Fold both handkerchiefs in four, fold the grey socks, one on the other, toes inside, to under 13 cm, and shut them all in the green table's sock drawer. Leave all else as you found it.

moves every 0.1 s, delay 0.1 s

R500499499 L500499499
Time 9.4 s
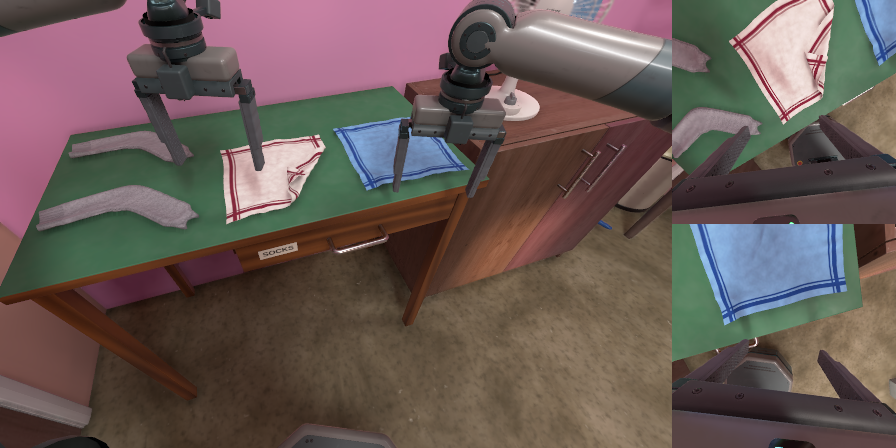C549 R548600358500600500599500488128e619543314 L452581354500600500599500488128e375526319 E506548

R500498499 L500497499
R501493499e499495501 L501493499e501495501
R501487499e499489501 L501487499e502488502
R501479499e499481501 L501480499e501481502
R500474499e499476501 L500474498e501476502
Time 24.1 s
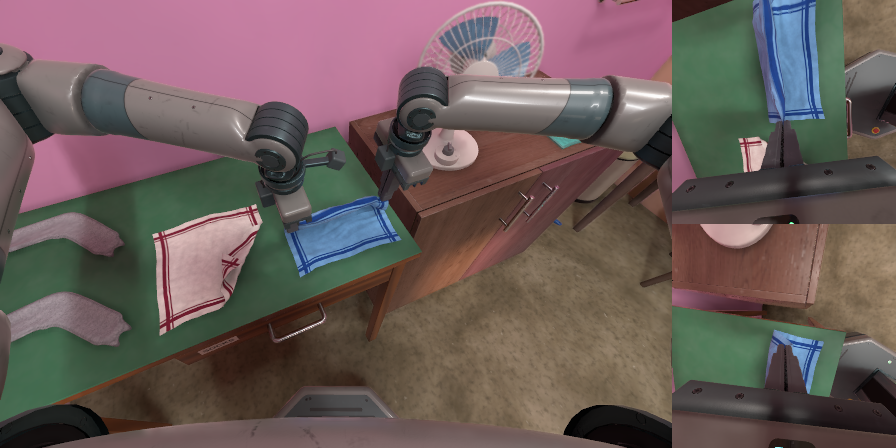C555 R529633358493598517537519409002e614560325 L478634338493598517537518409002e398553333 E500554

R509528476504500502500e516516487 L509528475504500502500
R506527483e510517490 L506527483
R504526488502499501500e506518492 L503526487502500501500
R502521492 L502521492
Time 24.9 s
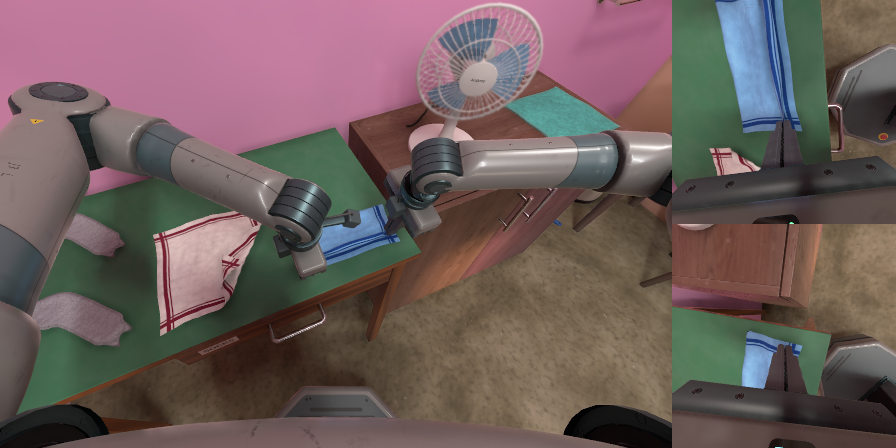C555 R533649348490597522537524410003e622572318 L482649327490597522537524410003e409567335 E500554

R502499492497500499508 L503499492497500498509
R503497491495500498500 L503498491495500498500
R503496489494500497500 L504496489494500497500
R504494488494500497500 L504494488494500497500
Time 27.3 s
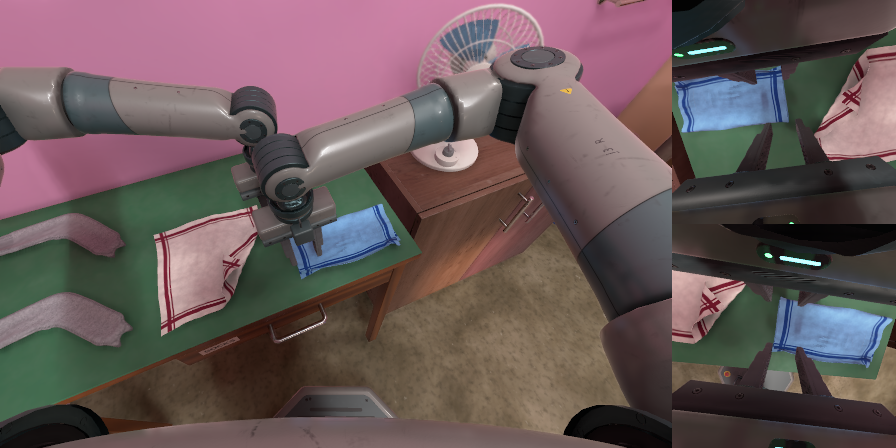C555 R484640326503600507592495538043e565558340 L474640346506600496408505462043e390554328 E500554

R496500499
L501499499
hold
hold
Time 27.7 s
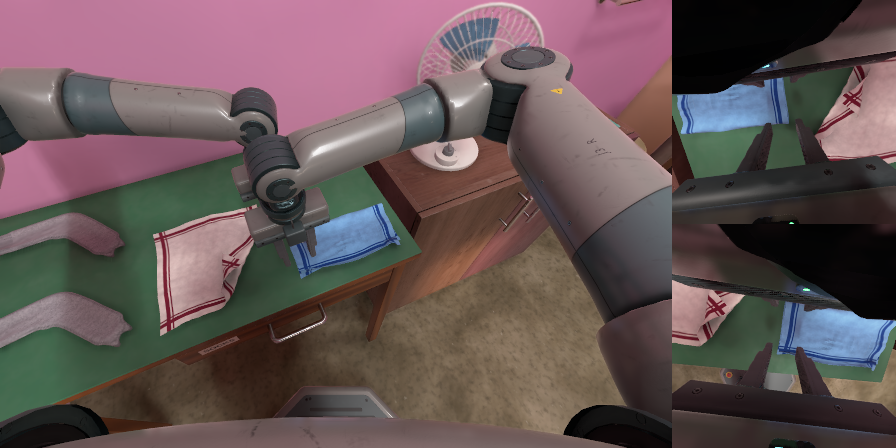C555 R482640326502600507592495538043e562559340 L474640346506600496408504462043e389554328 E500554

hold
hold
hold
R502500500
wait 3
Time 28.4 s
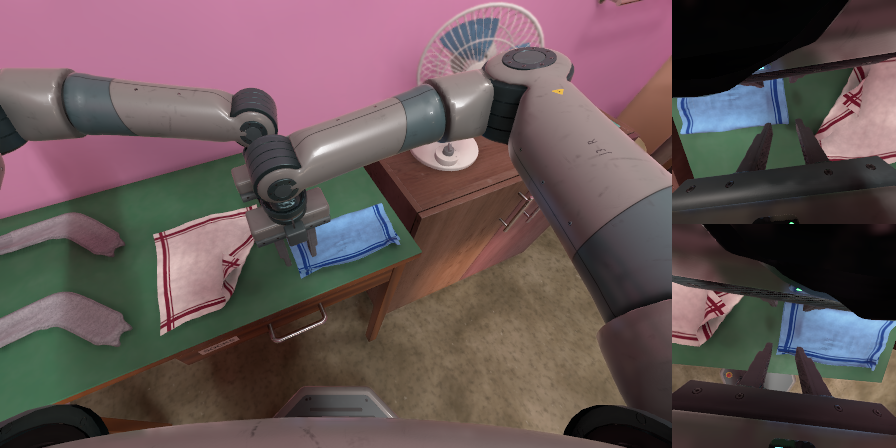C555 R482640326502600507592496538043e562559340 L474640346506600496408504462043e389554328 E500554

hold
R501503498 L501503499
R502508498500499500500 L502508498500499500500
R503517497 L503517497
R504523497500498500500 L503523496500498500500
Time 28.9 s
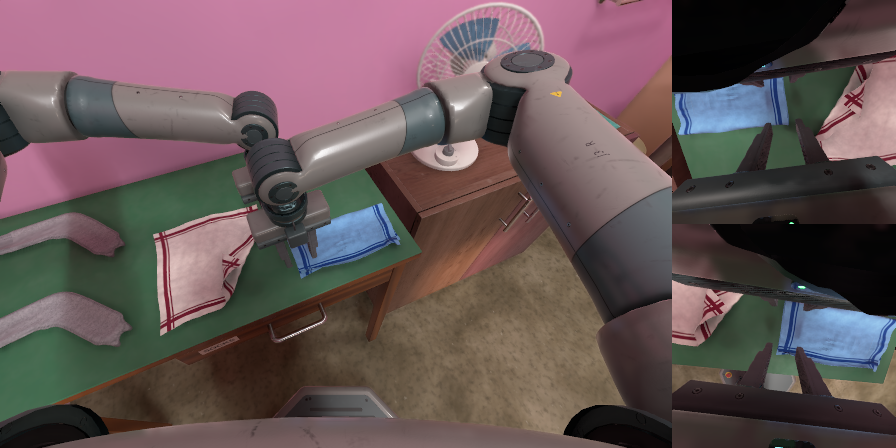C555 R483642326502600507592495538043e562560340 L474642346506600496408504462043e390555328 E500554

R503524497 L503524497
R502521498 L502521498
R501516498 L501516498
R501511499 L501511499501500500500
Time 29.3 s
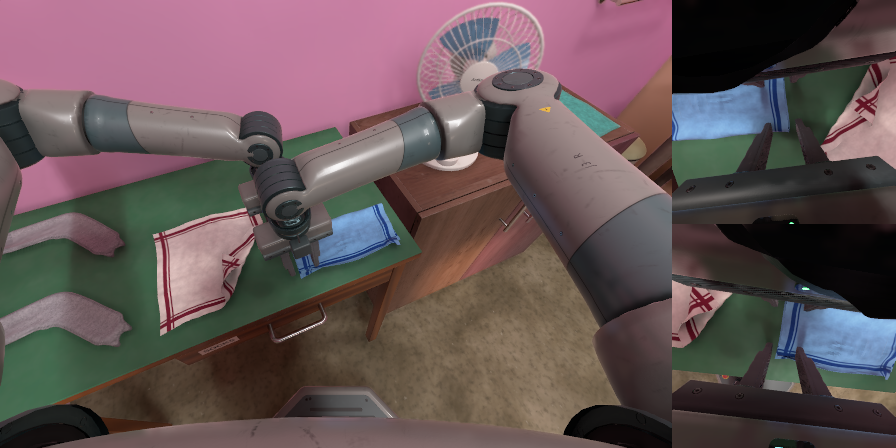C555 R483651325502600506592495540043e563565339 L475650345506600496408504460043e391560328 E500554

R503506500 L503506500
R505505501500500500492 L505504501500500500491
R507505502 L507504502
R509504503500500499490 L509504503500500499490
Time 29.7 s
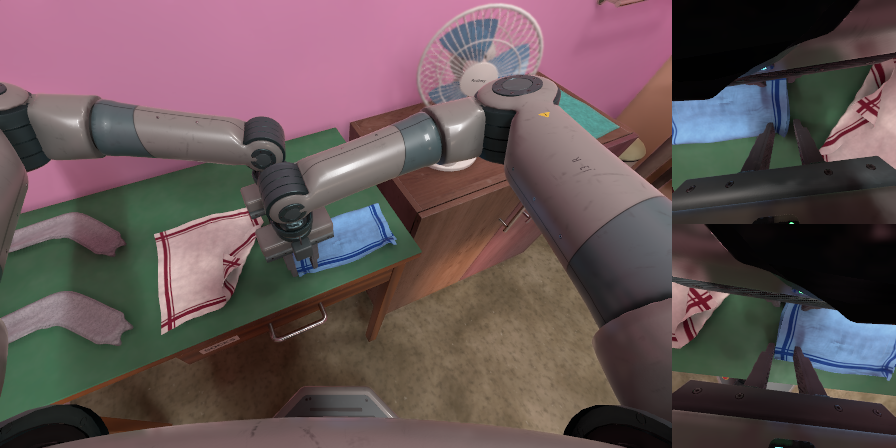C555 R484652326501600506592496540035e564567340 L475652346505600496408503460035e392562330 E500554

R510504504 L510504503
R509504503501500500492 L511504503501500498490
R509504503 L510504503
R508504502500500500492 L507504502500500499494
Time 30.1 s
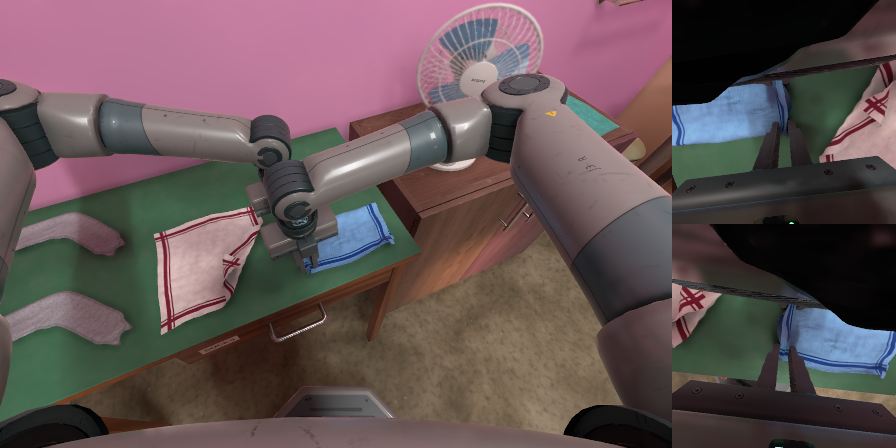C555 R486652327501600507592496540017e565567339 L477652347505600497408504460016e394562330 E500554

R508504502 L508504502
R507504502500500500495 L507503501500500500495
R506504502500500500495 L505503500500500500495
R505503501 L503502500
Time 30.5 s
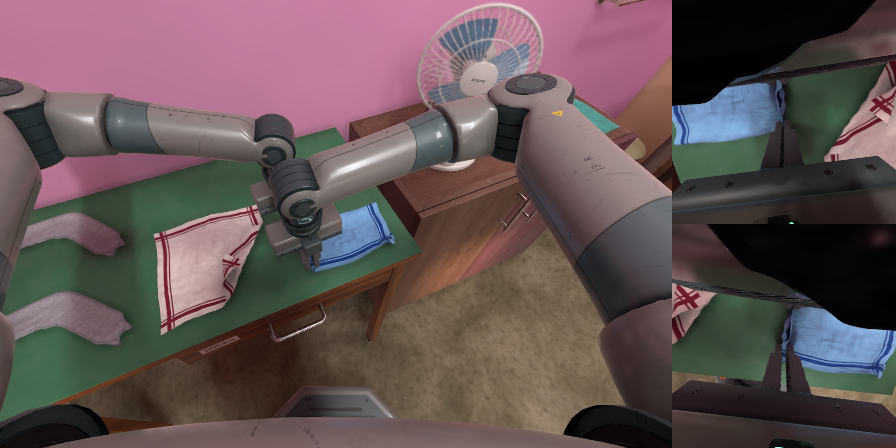C555 R488652327501600506592496540008e568567339 L479652348506600497409504460002e396563331 E500554

R504502500 L502501499
R503501500 L501500499
R503497500 L502496499
R504491500 L503490500
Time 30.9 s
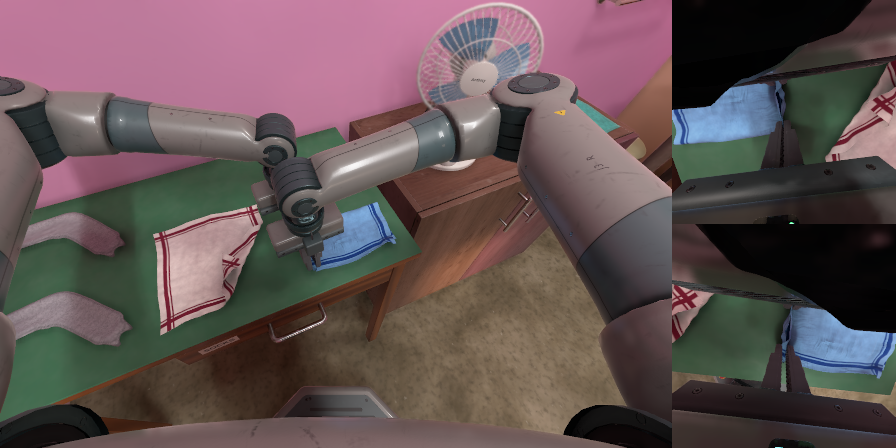C555 R488652327501600506592496540008e568566339 L479652347506600497409504460002e396562331 E500554

R506481500500501501500 L506480501499501501500
R509472502500501502500e514480501 L510470502e511480506
R514466504500501503500 L516464504499501503500
R520465507499501504500 L521463507499501504500
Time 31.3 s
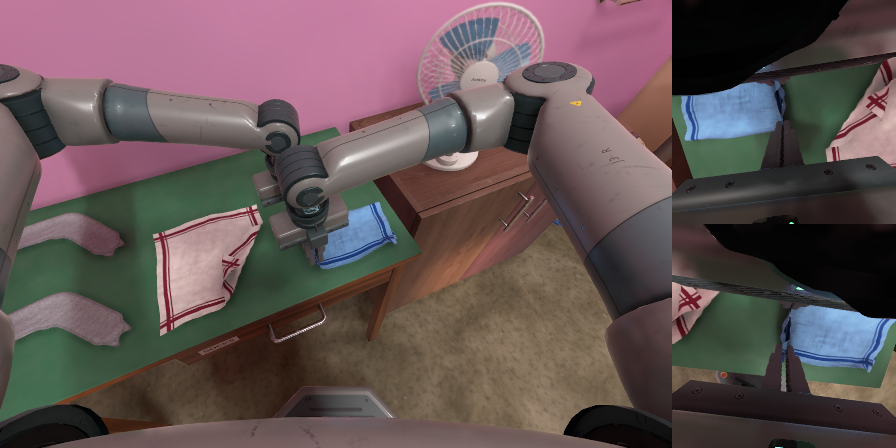C555 R490645328500600506592497539007e571563339 L482645348505600496408503461002e397559332 E500554

R528467510498501506500 L529466510498502506500
R534472513497502507500 L535470513497502508500
R537478514497502508500 L539477515497503508500
R536485513497502507500 L537484514498503508500
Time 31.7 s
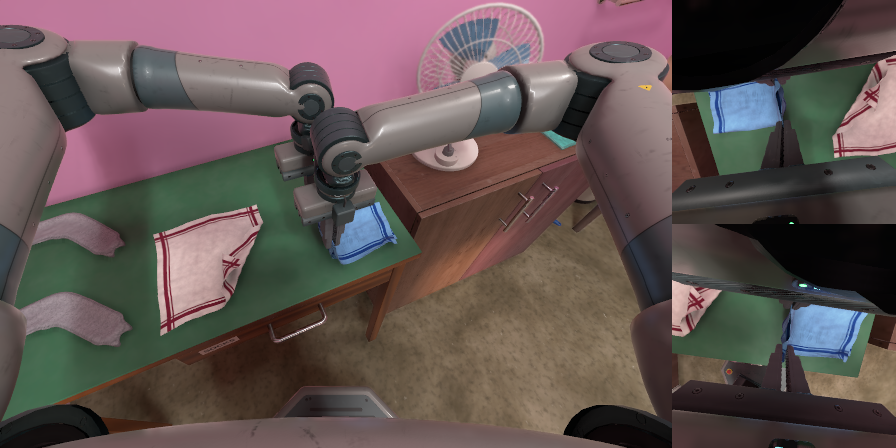C555 R500634332493600504593505537007e586556337 L492633352497600493407495462002e410551337 E500554

R528491509497501506500 L529490510498502506500
R519495506498501504500 L519494506499501504500
R509497503 L509497503
hold
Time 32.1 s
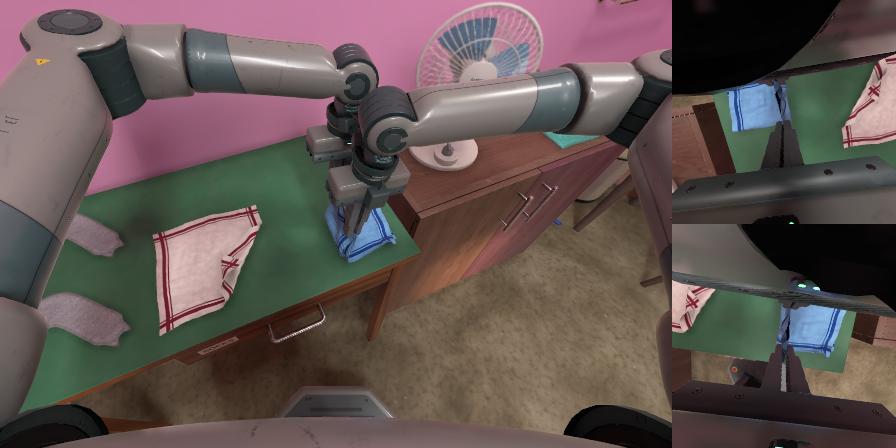C555 R509631335486599501593513536007e602555331 L501630356490599491407487465002e426548340 E500554

hold
hold
hold
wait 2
R499499499
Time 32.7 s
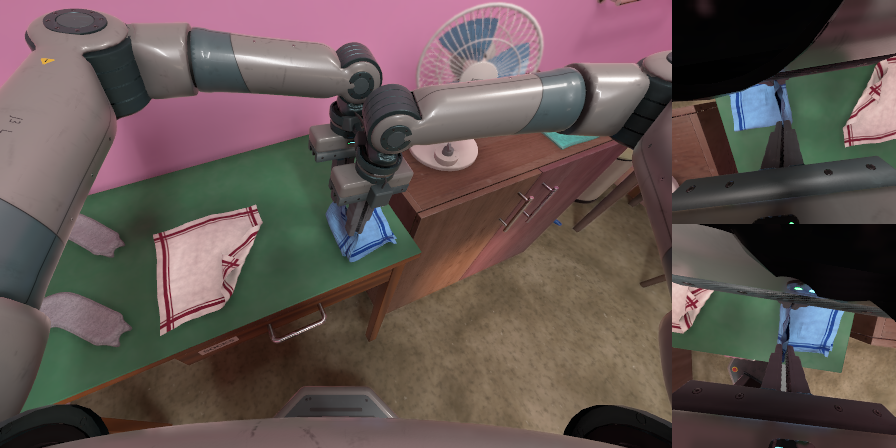C555 R510631336486599501593513535007e603555330 L502630356490599491407488465002e428548340 E500554

R498500499 L499500499
hold
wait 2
R504500500500500501500 L504500501500501501500
R509501503499501502500 L509501504499501503500
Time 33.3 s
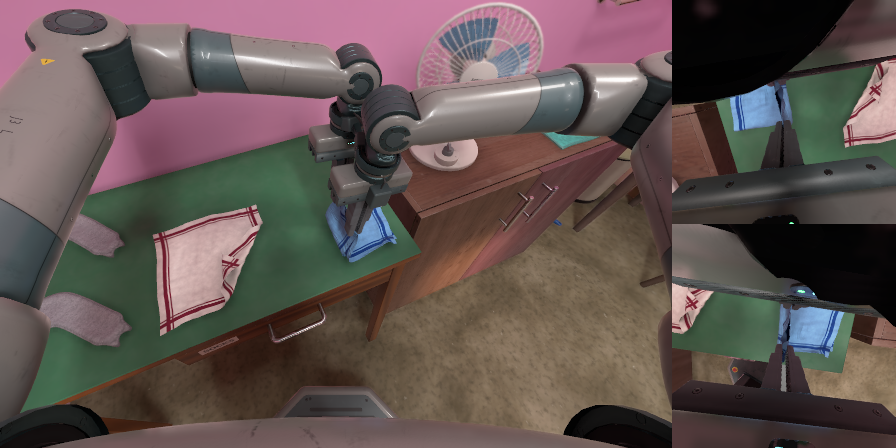C555 R509631336486599501593513535007e603555331 L502630356490599491407488465002e427548340 E500554

R520504508498501505500 L520504509498502505500e538502503
R528507513498502507500 L530508513498502507500
R535513515497502508500e545513474 L536514516498502508500
R535519515497502508500e540514474 L537520515497502508500
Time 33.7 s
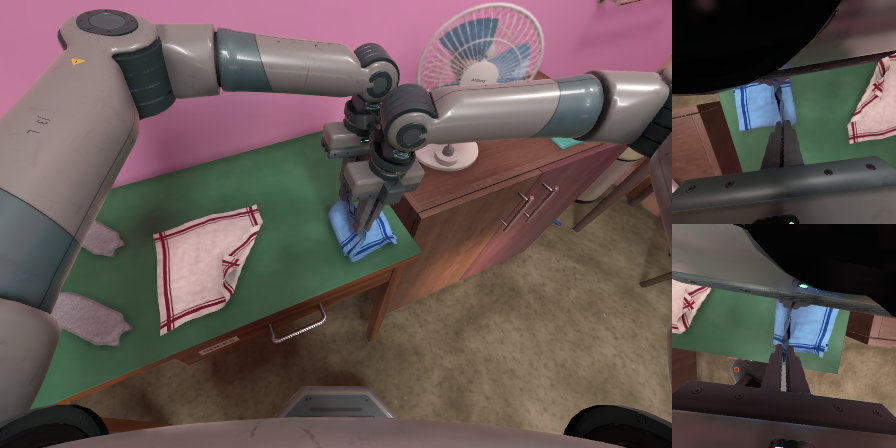C555 R515632338481598500592518534007e612558326 L508631359485598489407482467002e439549341 E500554

R530524513497502507500 L531525513498502506500
R522526510498502505500 L523527510499502505500
R515526506499501503500 L515527508500502503500
R509524504 L510525505500501502500
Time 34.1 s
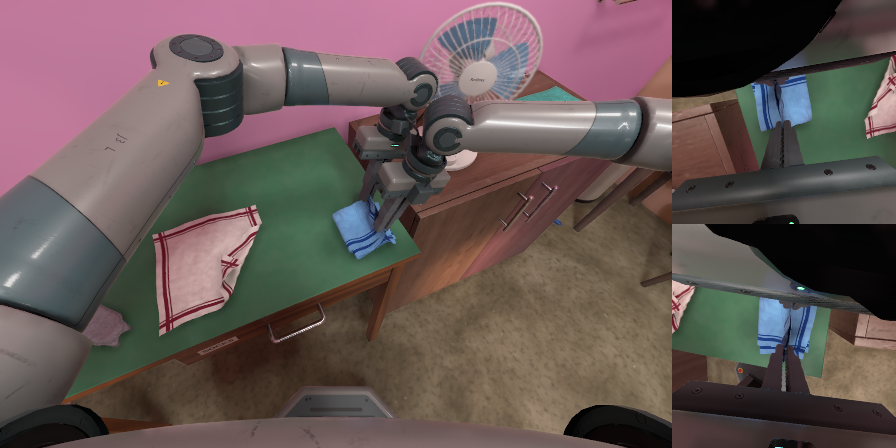C555 R526640343472596496591528531006e623563318 L519640364476596486409473470002e459556339 E500554

R506520503500500501500 L506521503500501501500
R504515501 L504516501
R505508501 L504509501
R506503501500501500508 L505503501500500500512
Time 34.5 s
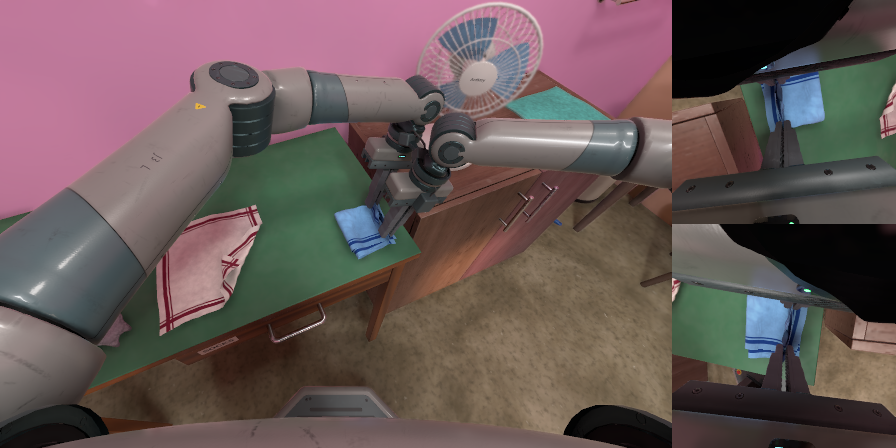C555 R529648345471595496591529530006e626568315 L522648366474595485409471471002e467562337 E500554

R506499502501500498500 L507500502501500498500
R507498502502500496510 L508498502502500496522
R509497503502500494500 L510498503503500494500
R512496504502501493500 L512496504503500493500
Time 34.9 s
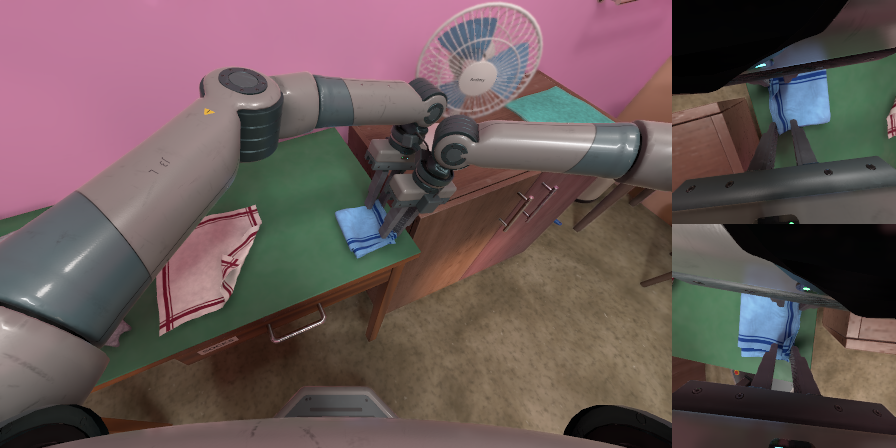C555 R531649346472596497591528530024e626568315 L525649367475596486408472471024e468563336 E500554

R515494504503501492500 L514494504503500492500e497496501
R515490504503500491500 L514490504503499491500e493493502
R512484504503499491500 L510483503503498491500
R507478505503496492503 L503477502503496492503
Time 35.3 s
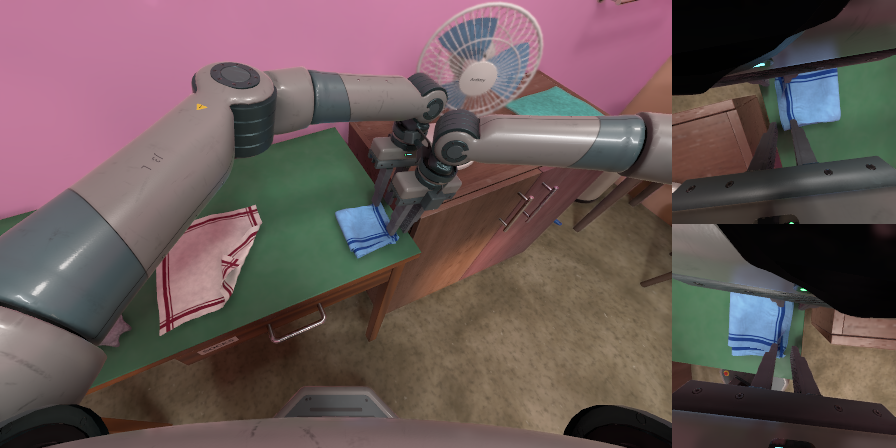C555 R537647347481598500594518530024e626565315 L530648368484598490406482470024e466561337 E500554

R500476510503488493500 L484476504503489494500
R494478516502479494500 L466478505503480497500
R489484521502473495500 L450485506503472499500e445489507
R486490523501469496504e474490518 L443490506503468500504e441489504
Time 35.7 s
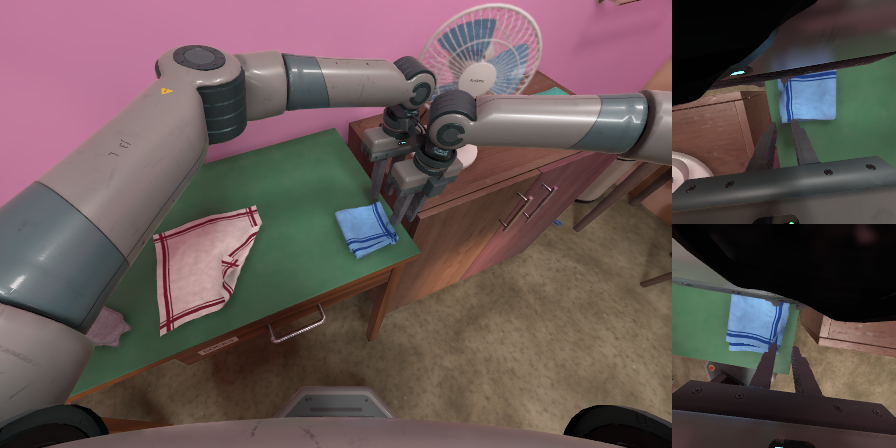C555 R538640351489599502590509543027e622559319 L526640370493599492410490458027e455557340 E500554

R486495524501468497500e473492518 L440495506502467500500e441490500
R486496524501467497503 L440497506502467500503
R486497524501467497500 L439497506502467500500
R485497524500466497500 L439496506501467500500
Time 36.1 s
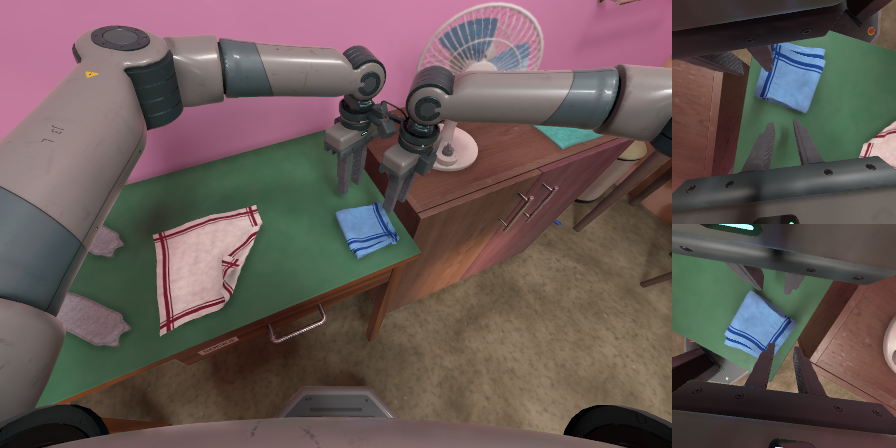C555 R534638359494600499568505574034e614555325 L506638373496600494433493426034e434552341 E500554

R485496524500467498500 L439496505501467500500
R485496523500467498504 L440496505501468501504e451496489
R487495521500470499500 L446496505501471501500e458494488
R488496518500474499500 L454495504501475500500
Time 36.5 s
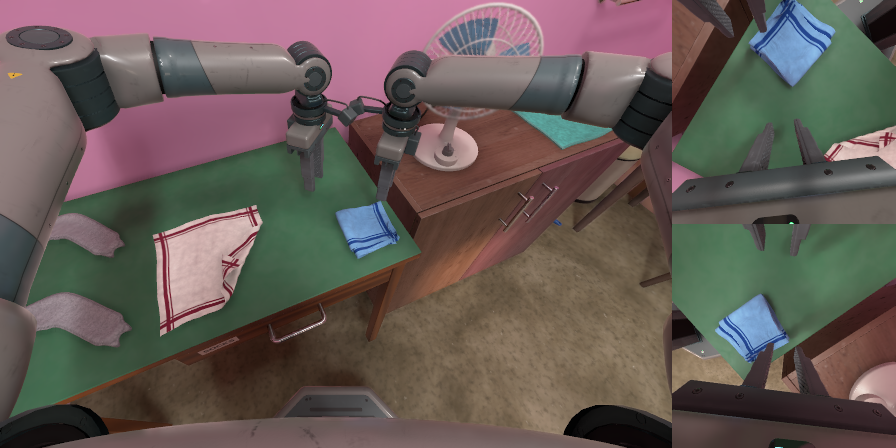C555 R529637368497600497533504594038e605555330 L485637375499600495468495405038e413551337 E500554

R492496513500481499500 L467496503500481500500
R495497509500488499500 L478497501500487500500
R498498504500494500500 L489499500
R500499501
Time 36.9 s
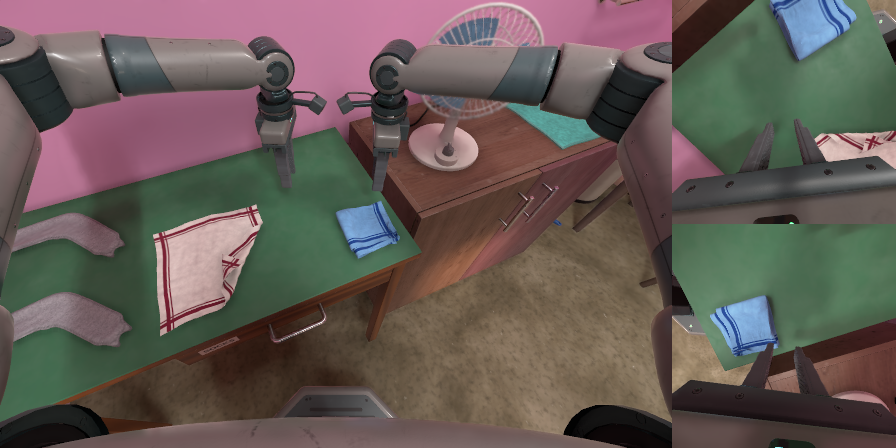C555 R526635374500600495507505600038e598554333 L472636377500600495493495400038e402550334 E500554

hold
hold
hold
hold
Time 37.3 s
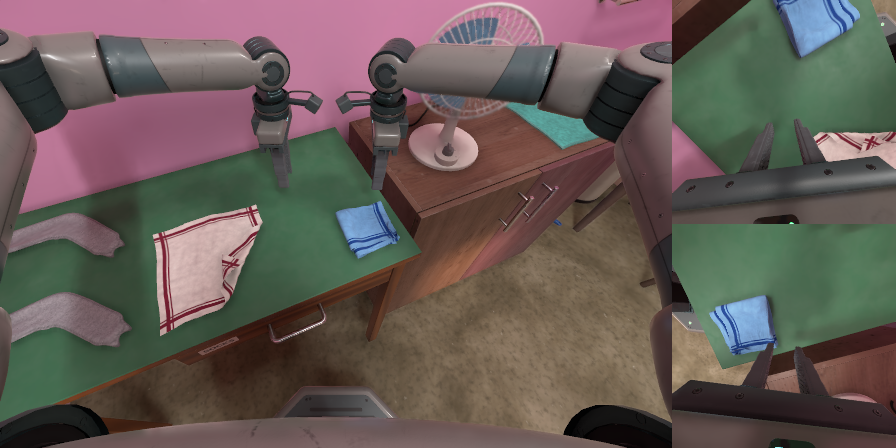C555 R525635374499600495505505600038e597554333 L471636377500600495495495400038e401550334 E500554

B499502504
B497507515
B494514531
B490521546
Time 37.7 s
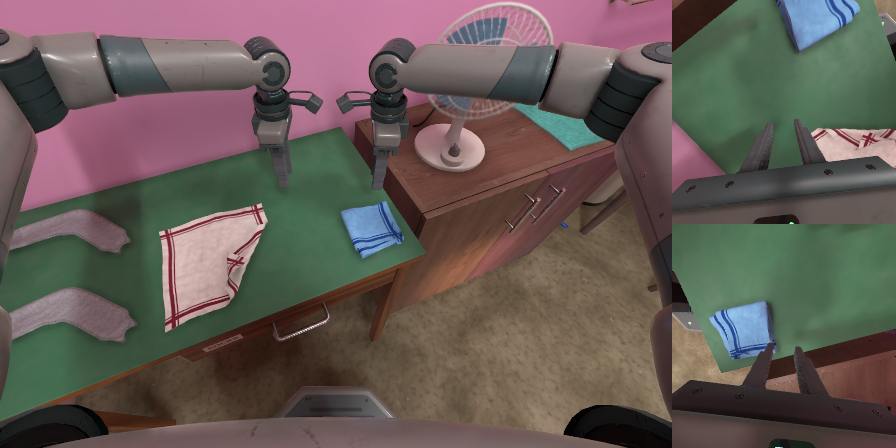C555 R525636374499600495505505600038e598554332 L470636377499600495495495400038e402550335 E500554

B487527558
B486531567
L499498498 B485532570
B485531569
